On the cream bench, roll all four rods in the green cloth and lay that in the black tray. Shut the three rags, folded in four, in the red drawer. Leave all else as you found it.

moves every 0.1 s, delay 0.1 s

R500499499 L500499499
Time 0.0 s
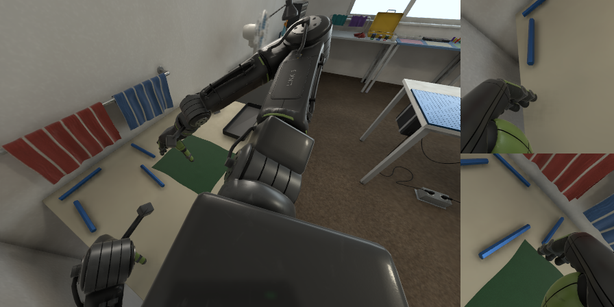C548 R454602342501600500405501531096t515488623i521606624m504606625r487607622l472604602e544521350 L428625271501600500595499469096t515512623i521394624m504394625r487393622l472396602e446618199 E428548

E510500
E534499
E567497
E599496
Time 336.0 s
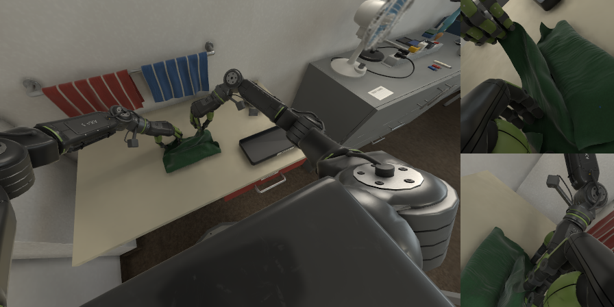C558 R471615354472595486414469459000t514535623i522546624m504546625r487547621l472549609e560589327 L438637350503600501409503458044t515482624i521424625m504424625r487423622l473422609e404553276 E474557

hold
Li500504500m500505500r500506500
Lt500495500i500504500m500505500r500506500l500505500
Lt500495500i500504500m500505500r500506500l500505500
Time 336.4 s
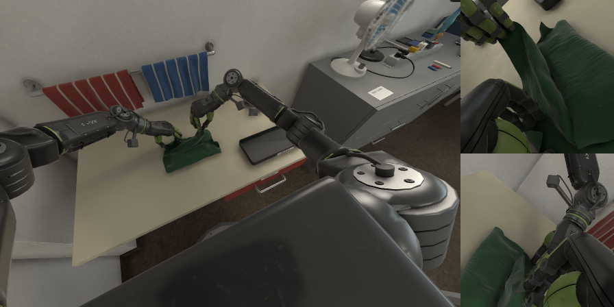C558 R471615355472595486414469459000t514535623i522546624m504546625r487547621l472549609e560589327 L438637350503600501409503458037t515481625i521428625m504429625r487429622l473427609e404553277 E474557

Lt500494500i500504500m500505500r500506500l500505500
Lt500494499i500504500m500505500r500506500l500505500
Lt500493499i500504500m500505500r500506500l500505500
Lt500493499i500504500m500505500r500506500l500505500
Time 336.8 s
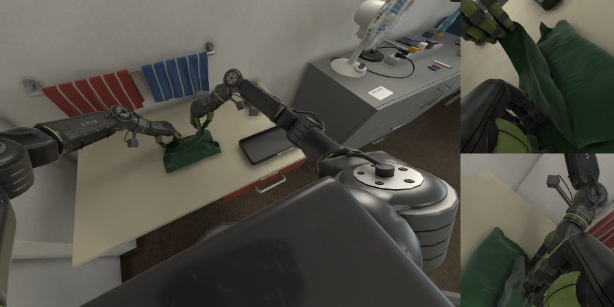C558 R471615355472595486414469459000t514535623i522546624m504546625r487547621l472549609e560589327 L438637350502600501409503458028t515477625i521433625m504435625r487437622l472434609e404553277 E474557

Lt500495500i500504500m500505500r500506499l500505500
Lt500495500i500504500m500505500r500506499l500505500
Lt500495500i500504500m500505500r500506500l500505500
Lt500494500i500504500m500505500r500505500l500505500
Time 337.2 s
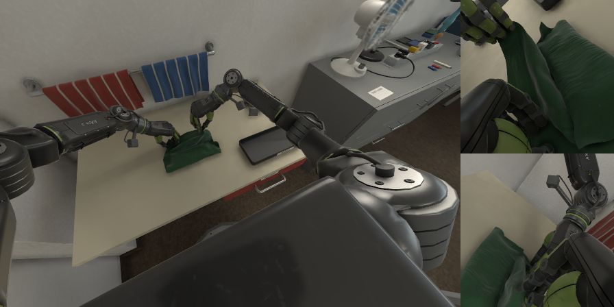C558 R471615354472595486414469459000t514535623i522546624m504546625r487547621l472549609e560589327 L438637350503600501409503458019t515473625i521438625m504441625r487444621l472440609e404553277 E474557

Lt500494500i500504500m500505500r500505500l500505500
Lt500493500i500504500m500505500r501506500l500505500
Lt500492500i500504501m500505500r501505500l500505500
Lt500492499i500504500m500505499l501505500
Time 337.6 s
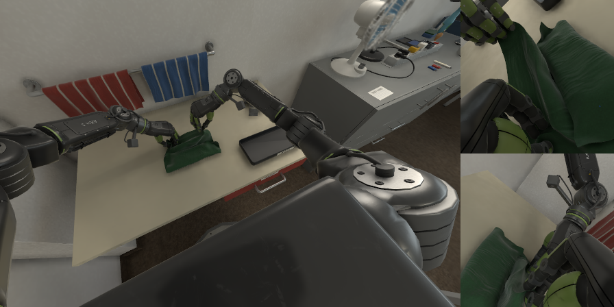C558 R471615355472595486414469459000t514535623i522546624m504546625r487547621l472549609e560589327 L438636350503600501409503458010t515469625i521442625m504447626r487450622l472446609e404553277 E474557

Lt500491499i500506500m500506500l501504500
Lt500491499i500507499
Lm500503500
Lt500492499i500507498
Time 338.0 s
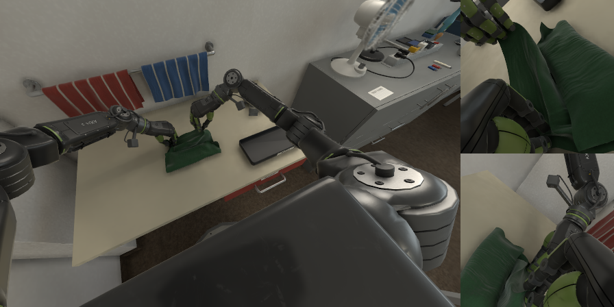C558 R471615355472595486414469459000t514535623i522546624m504546625r487547621l472549609e560589327 L438636350503600501409503458000t515464625i521447626m504452626r488452622l473451609e404553276 E474557

Lt501491497i500504498m500503498
Lt502483494i499508497m500505497
Lt503476490i498512495m501507496
Lt502475490i498513495m501507496
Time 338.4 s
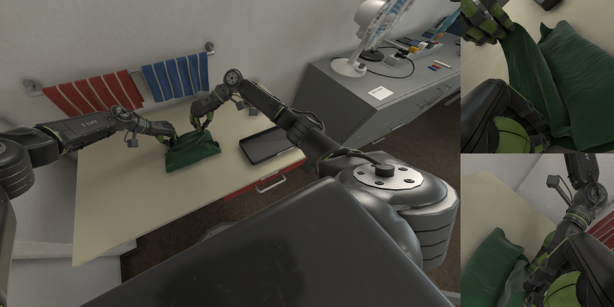C558 R471615354472595486414469459000t514535623i522546624m504546625r487547621l472549609e560589327 L438637350503600501409503458000t515461625i521449626m504453626r488452622l473451609e404553276 E474557

hold
hold
hold
Lt503476490
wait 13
L498499499501500499500
L496496499501500498500
L494491498502499496500
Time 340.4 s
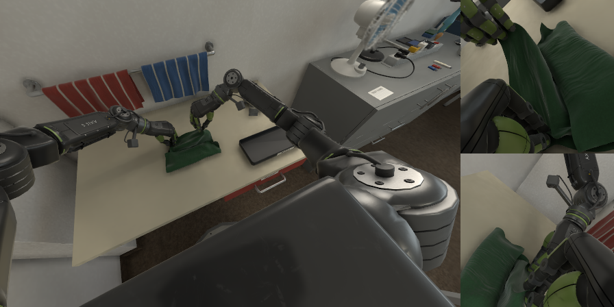C558 R471615354472595486414469459000t514535623i522546624m504546625r487547621l472549609e560589327 L438636350504600502409504458000t515461625i520449626m504452626r488452622l473451609e404553276 E474557

L494487497503499494500
L495484495504500492500
L495483493504500492500
L498484492504500492500
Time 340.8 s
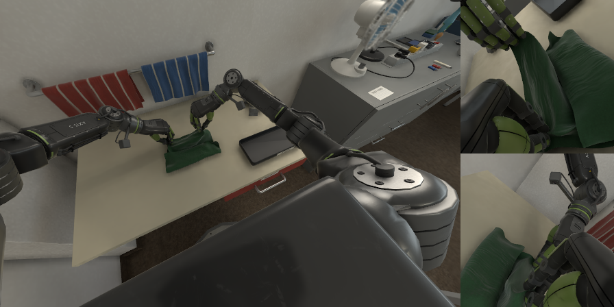C558 R471615354472595486414469459000t514535623i522546624m504546625r487547621l472549609e560589326 L436632349512599506410513458000t515460625i520448626m504452626r488453622l473451609e399553272 E474557

L500486492503500493500
L501491492502500495500
L502493494501500497500
hold
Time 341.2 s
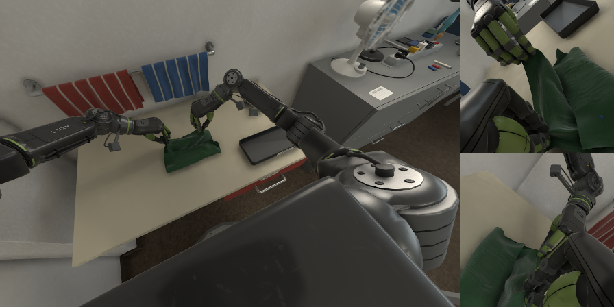C558 R471615354472595486414469459000t514535623i522546624m504546625r487547621l472549609e560589327 L436626346522597511412524458000t515460625i520448626m504452626r488453622l473451609e393553267 E474557

hold
L500499499
hold
L500499498501500500500
R500497498502501501500 L500496497502500500500
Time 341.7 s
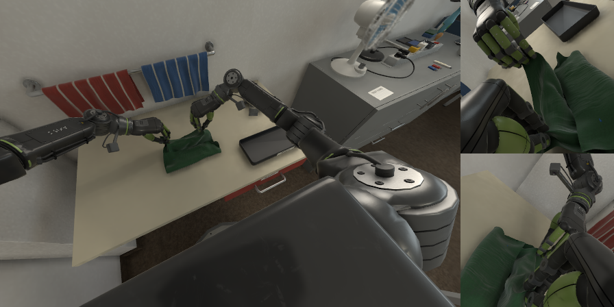C558 R471615354472595486414469459000t514535623i522546624m504546625r487547621l472549609e560589327 L436626346523597511413525458000t515460625i520448626m504452626r488453622l473451609e393553266 E474557

R501496497504502502500 L501493495503500500500
R502495495506503503500 L502489492505499501500
R503495492508503504500 L503487488507498501500
R504495489510504504500e509503497 L504486485509498502500e485487481
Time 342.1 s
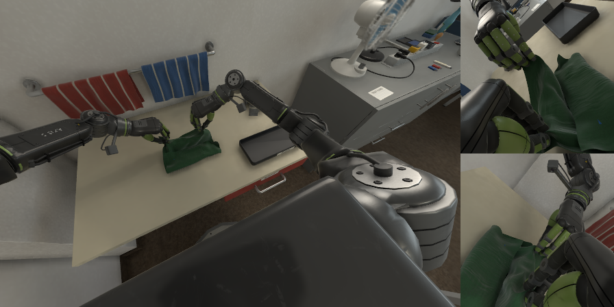C558 R471614354469595492414469460000t514535623i522546624m504546625r487547621l472549609e563590325 L437623344522596515413527459000t515460625i520448626m504452626r488453622l473451609e390551263 E474557

R505496486512504505500e524504490 L505487482511497503500
R507497484512504506500 L506490480512497503500
R509499482511504506500 L508493478511497503500
R508500482509504505500 L509495478510496503500
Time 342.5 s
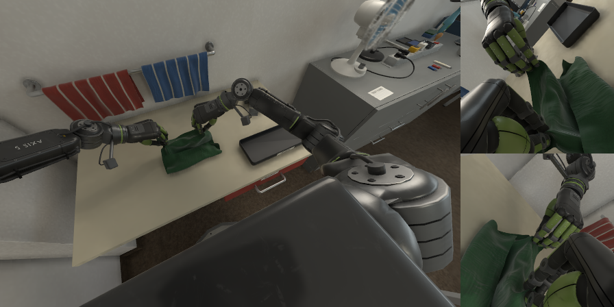C558 R473613349463592510414470459000t514535623i522546624m504546625r487547621l472549609e574592321 L438618338518593531413530460000t515460625i520448626m504452626r488453622l473451609e382546253 E474557

R508502482507503504500 L509497479510497503500
R508505482506502503500 L509501479508498503500
R507508484505501502500 L509505480506498503500
R506508486504501501500 L508507483505498503500
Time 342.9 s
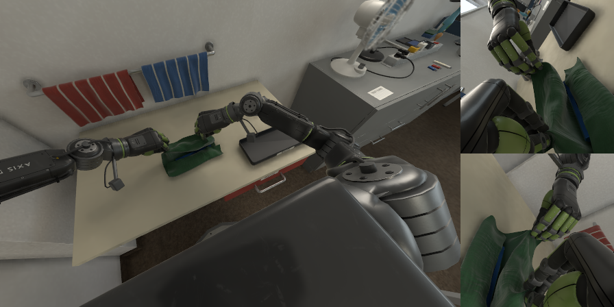C558 R476614343458588523414469460000t514535623i522546624m504546625r487547621l472549609e584594315 L442617329511589545414531460000t515460625i520448626m504452626r488453622l473451609e378545245 E474557

R505507488503501501500 L507507485504498502500
R504506491 L505506489503499501500
R503504494501500501500 L504504492502500501500
hold
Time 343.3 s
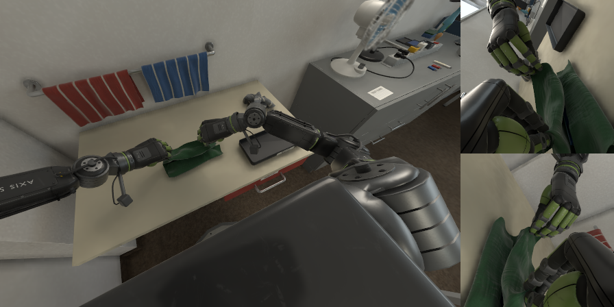C558 R478618338457586527414469460000t514535623i522546624m504546625r487547621l472549609e588595311 L445620324507586551414531460000t515460625i520448626m504452626r488453622l473451609e377546242 E474557

hold
R501499499
hold
hold
hold
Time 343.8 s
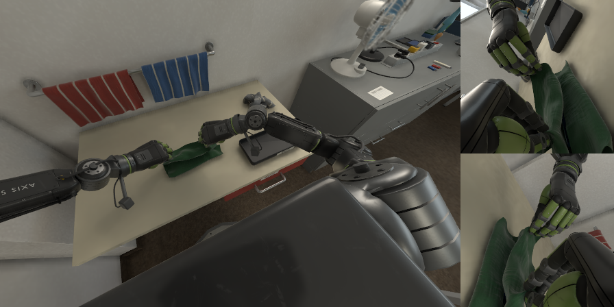C558 R479618337456585528414469459000t514535623i522546624m504546625r487547621l472549609e589595310 L445621323507585552414531460000t515460625i520448626m504452626r488453622l473451609e377547242 E474557

R501500497 L501501497501499500500
R502502494501501500500 L503502495
R504504491 L504503492501499501500
R505505489502500501500 L505503490501499501500
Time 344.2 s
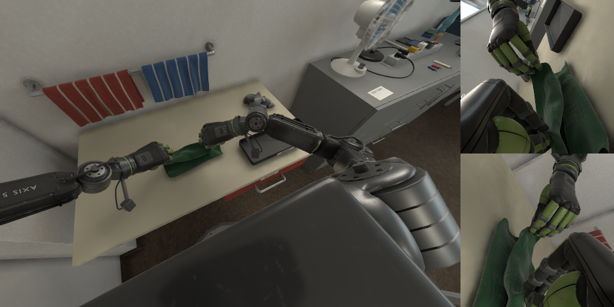C558 R480619336456585529414469460000t514535623i522546624m504546625r487547621l472549609e590595309 L446621322506585552414531460000t515460625i520448626m504452626r488453622l473451609e376547241 E474557

R506507487502500501500 L506505489
R507508486 L507507487501499500500
R507509485501501500500 L506508487
R506510486 L506508487501500501500
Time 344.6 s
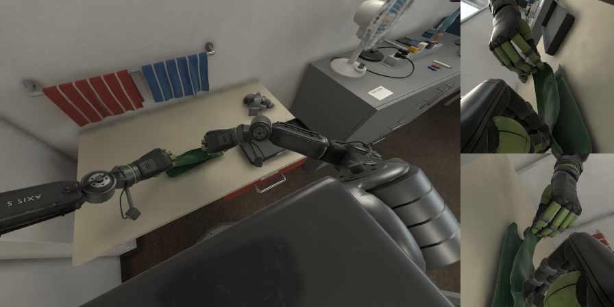C558 R482622330455584531414469460000t514535623i522546624m504546625r487547621l472549609e594595305 L448624317505584554414531459000t515460625i520448626m504452626r488453622l473451609e376549241 E474557

R506511487 L505509488
R506511487 L505509489500500500500
R505510488 L505508490
R504509490 L504507492
